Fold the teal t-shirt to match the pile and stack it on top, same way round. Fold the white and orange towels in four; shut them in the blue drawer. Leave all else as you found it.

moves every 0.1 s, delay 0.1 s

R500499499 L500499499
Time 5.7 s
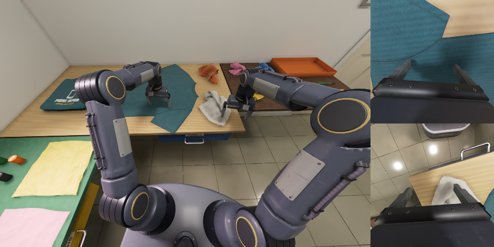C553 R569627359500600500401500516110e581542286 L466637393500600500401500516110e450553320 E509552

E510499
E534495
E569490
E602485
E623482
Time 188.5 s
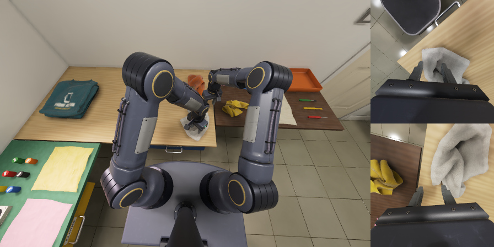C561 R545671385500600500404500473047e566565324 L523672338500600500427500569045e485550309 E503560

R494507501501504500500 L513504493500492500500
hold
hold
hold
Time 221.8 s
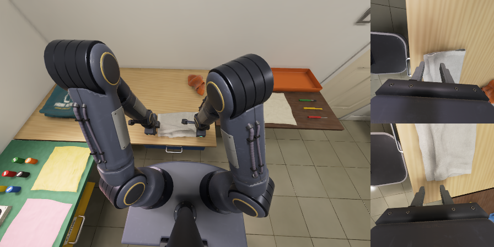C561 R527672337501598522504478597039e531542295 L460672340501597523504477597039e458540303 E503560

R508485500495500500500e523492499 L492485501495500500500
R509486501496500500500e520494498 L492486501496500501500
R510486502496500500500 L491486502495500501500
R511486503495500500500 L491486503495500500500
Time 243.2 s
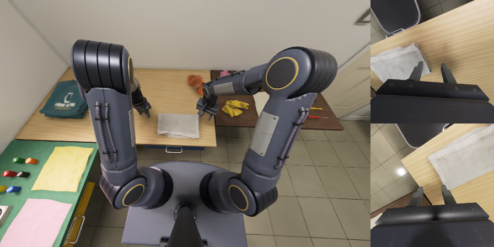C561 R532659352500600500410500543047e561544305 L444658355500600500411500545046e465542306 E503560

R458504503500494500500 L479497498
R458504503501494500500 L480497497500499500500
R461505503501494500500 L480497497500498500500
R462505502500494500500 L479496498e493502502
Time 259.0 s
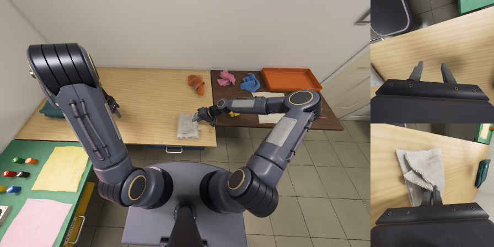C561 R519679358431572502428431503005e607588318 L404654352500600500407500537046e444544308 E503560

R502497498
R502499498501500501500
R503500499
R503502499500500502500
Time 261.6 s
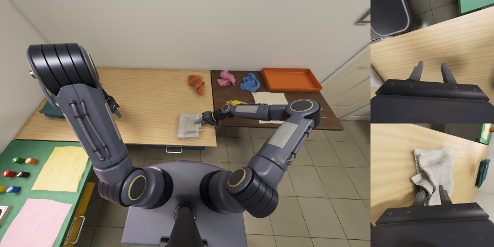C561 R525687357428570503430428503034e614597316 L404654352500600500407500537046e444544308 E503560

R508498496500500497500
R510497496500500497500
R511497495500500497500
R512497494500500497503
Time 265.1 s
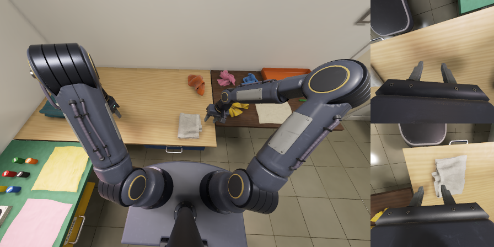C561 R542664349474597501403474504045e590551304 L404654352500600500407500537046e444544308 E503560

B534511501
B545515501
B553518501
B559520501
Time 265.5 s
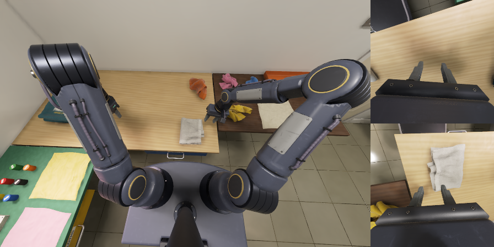C560 R542664349474597502403474504045e590551305 L404654352500600500407500537046e444544309 E503560

B564521501
B566522501
B563521501
B560520501
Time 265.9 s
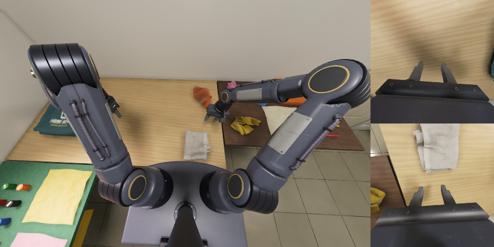C561 R542664349474597501403474504045e590551304 L404654352500600500407500537046e445544308 E503560

R500499498 B553518501
B546516501
B536512501
B524508500
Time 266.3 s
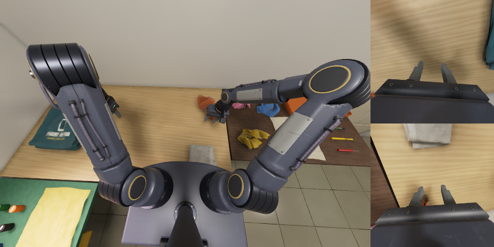C561 R542664348474597501403474504045e590551303 L404654351500600500407500537046e445543307 E503560

B512504500
hold
hold
hold
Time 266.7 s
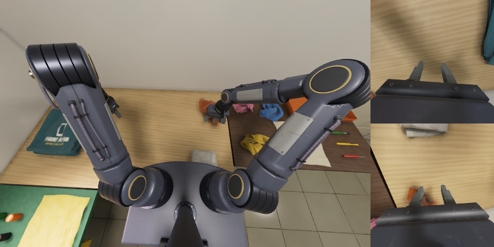C561 R542664348474597501403474504045e590551303 L404654351500600500407500537046e445543307 E503560

hold
hold
hold
hold
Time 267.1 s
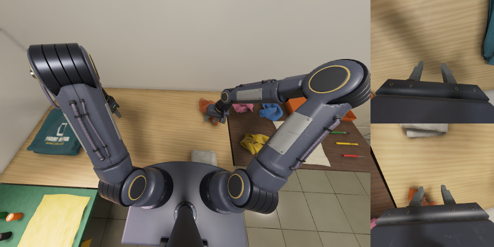C561 R542664349474597501403474504045e590551304 L404654352500600500407500537046e444544308 E503560

R502501507500500498500
R503503515500500496500
R504503519500500496500
R504503518500500496500
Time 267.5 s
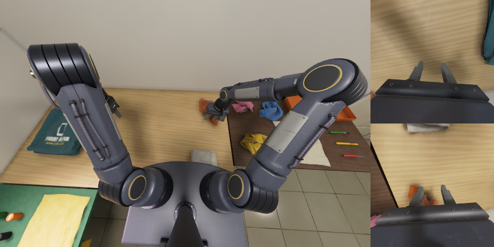C561 R543665354478598501402478504045e588553307 L404654352500600500407500537046e444544308 E503560

R504503518500500495500
R503503518500500495500
R504503518500500496500
R505503518500500496500
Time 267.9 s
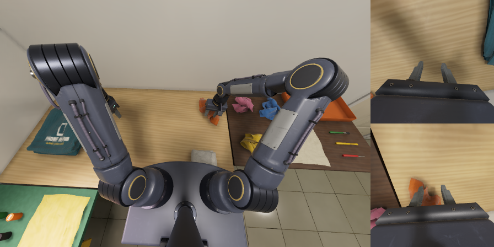C561 R544666361484599501401484504045e585555311 L404654352500600500407500537046e444544308 E503560

R504503518500500495500
R504503518500500495500
R504503518500500495500
R505503518500500496500
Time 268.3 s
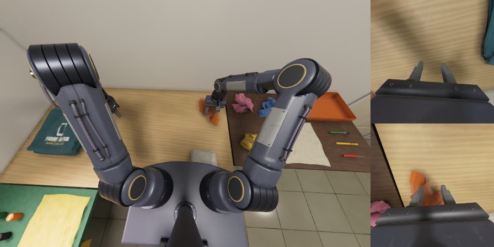C561 R546668369490600500401490504045e581558315 L404654352500600500407500537046e444544308 E503560

R504503518500500496500
R504503518500501495500
R504503518500501495500
R503503517500500496500
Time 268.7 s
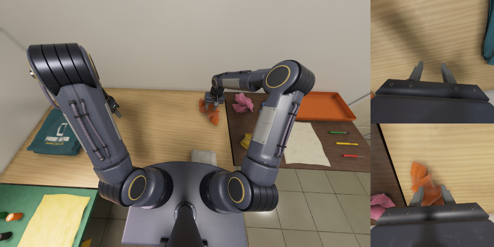C561 R547669376497600500400497505045e577562320 L404654352500600500407500537046e444544308 E503560

R503502511
R502500504501500499500
R501499499
hold
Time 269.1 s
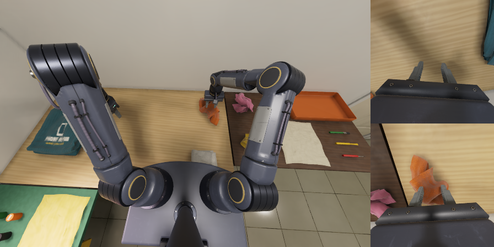C561 R548670380500600500400500505045e575565323 L404654351500600500407500537046e444544307 E503560

R499501498
R497507493500500499500
R494513487500500497500
R493516485500500497500
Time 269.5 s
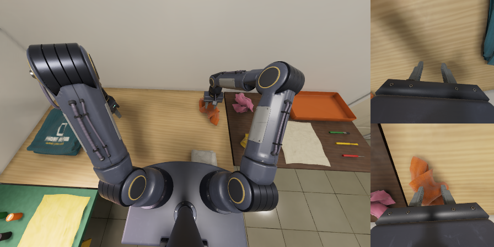C561 R547672379501600500400501505045e574565323 L404654351500600500407500537046e444544307 E503560

R493517487500500497500
R496518490500500497500
R496518493500500497500
R499518496500500498500
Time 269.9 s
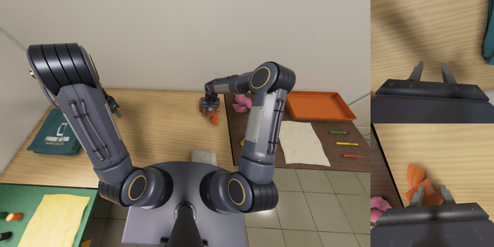C561 R545680374506600500400506505045e569566324 L404654352500600500407500537046e444544308 E503560

R500518499
R501519499e500515509
R501519499
R500517499
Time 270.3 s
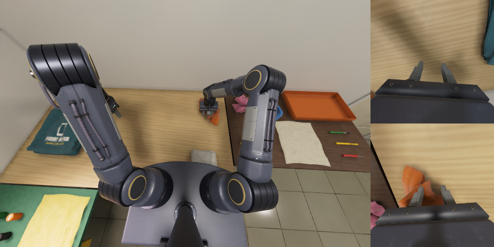C561 R544688374507600500400507505045e567570327 L404654352500600500407500537046e444544308 E503560

R500515499
R501511499
R501509499
R501507499
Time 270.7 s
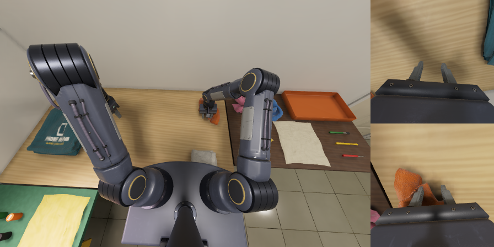C561 R545693374507600500400507505045e566575330 L404654351500600500407500537046e445544308 E503560

R500505499
R500503499
hold
R501502499
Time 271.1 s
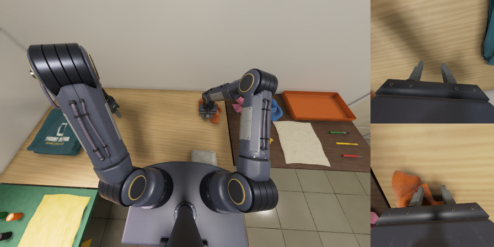C561 R545695374507600500400507505045e566576331 L404654352500600500407500537046e445544308 E503560

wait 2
R498502499
R496503499
R494503498
R493502498
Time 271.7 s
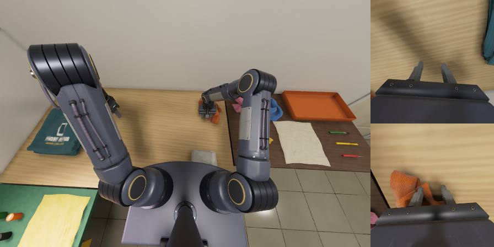C561 R544695374508600500400508505045e565576331 L404654352500600500407500537046e444544308 E503560

R490502498
R488502497
R486502497
R486503497
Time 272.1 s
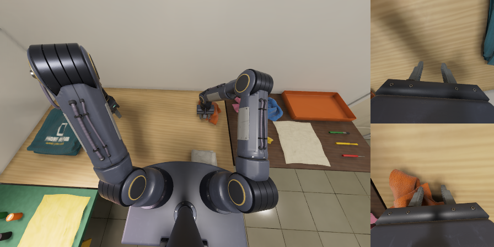C561 R540695374508600500400508505045e563576331 L404654352500600500407500537046e444544308 E503560

R488503497
R490502497
R495497497
R498492498
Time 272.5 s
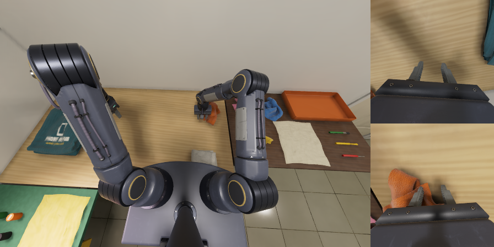C561 R536695373508600500400508505045e560577331 L404654352500600500407500537046e445544308 E503560

R501489498
R503488498
R507491499
R511496500
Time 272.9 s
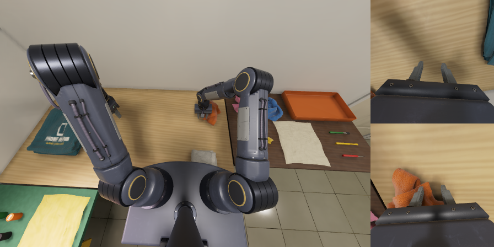C561 R537691373507600500400507505045e561574330 L404654352500600500407500537046e445544308 E503560

R513499501
R512500501
R508503500
R503506499
